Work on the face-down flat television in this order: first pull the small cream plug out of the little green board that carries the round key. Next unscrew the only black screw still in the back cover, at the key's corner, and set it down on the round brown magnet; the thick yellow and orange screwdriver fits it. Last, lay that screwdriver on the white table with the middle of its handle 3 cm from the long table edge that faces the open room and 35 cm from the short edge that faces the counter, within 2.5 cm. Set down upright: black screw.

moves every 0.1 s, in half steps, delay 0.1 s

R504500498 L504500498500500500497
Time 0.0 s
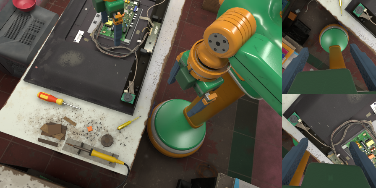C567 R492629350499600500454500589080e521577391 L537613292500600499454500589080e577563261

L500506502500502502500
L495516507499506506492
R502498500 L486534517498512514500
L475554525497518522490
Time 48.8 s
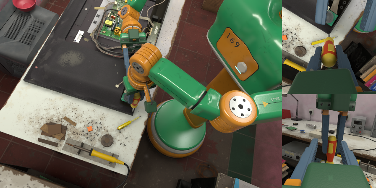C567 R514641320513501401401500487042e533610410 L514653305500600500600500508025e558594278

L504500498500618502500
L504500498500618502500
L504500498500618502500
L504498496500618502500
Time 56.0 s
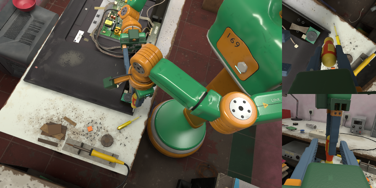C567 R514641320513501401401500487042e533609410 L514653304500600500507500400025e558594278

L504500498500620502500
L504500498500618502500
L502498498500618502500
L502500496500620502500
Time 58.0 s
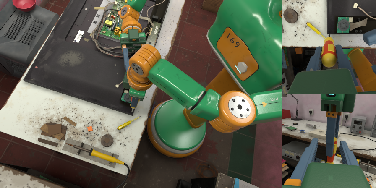C567 R514641320513501401401500487042e533609410 L513654304500600500519500598025e558594278

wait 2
L504506500
L504510498500496500500
L504510498500476500500
L502510498500452500500
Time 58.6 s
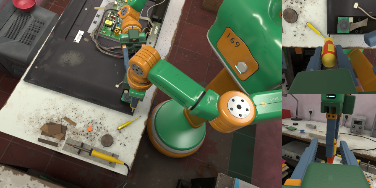C567 R514641320513500401401500487042e533609409 L513655304499600500512500599025e558595278

L502510496500420498500
L502510496500396498500
L502510496500384498500
L504510496500382498500
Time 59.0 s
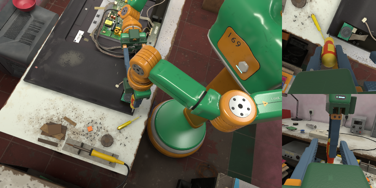C567 R514641320513500401401500487042e533610409 L513655304499600500457500590025e558595278

L505510494500380498500
L505510494502380498500
L504510496500380496500
L506510499500380496500
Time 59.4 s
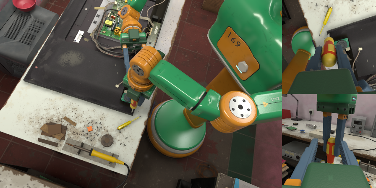C567 R514641320513500401401500487042e533610409 L513655304499600500404499528025e558595278

L506510499500378498500
L506510499500380498500
L506510499502382496500
L506510499502380496500
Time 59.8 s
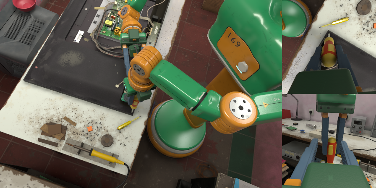C567 R514641320513501401401500487042e533610409 L514655304499600500416499446025e558594277

L506510499500382496500
L506510501500380496500
L506510501500380498500
L506510501502380498500e498514504
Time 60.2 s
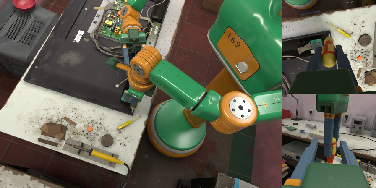C567 R514641320513500401401500487042e533610409 L514655304499600500485499401025e558594278

L504510500502380498500
L504510500502380496500
L502510500502380496500
L502510500502382498500
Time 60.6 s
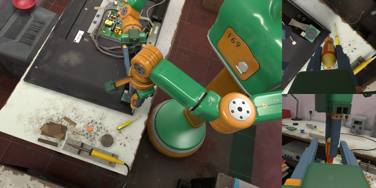C567 R514641320513501401401500487042e533610409 L514655304499600500564500423025e558595278

L502510500502382498500
L502510500502380498500
L502510500502380498500
L502508500502384498500
